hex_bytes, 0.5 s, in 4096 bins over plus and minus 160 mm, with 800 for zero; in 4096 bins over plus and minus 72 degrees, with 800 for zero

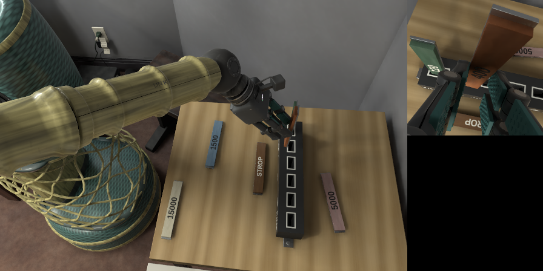R 120 693 442, 58 81 -7, -18 4 -98, 24. Camera 850, -7 85 52, 100 9 0

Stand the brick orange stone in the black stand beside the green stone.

7D27949317EF81B7C2FED
